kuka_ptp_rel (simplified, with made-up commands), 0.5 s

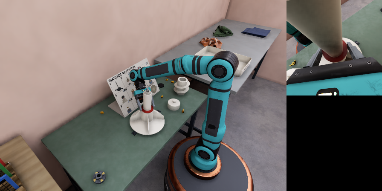R joints -1 2 118 27 105 30, 481 102 141, -66 43 -62, 55 84 0, 79. Base. Camera 28 799 921, 44 -63 -64, -82 -57 0

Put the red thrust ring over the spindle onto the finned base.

PTP_REL {A1 -0.01, A2 0.01, A3 0.00, A4 -0.02, A5 0.04, A6 0.11}
GRIP(101.3)
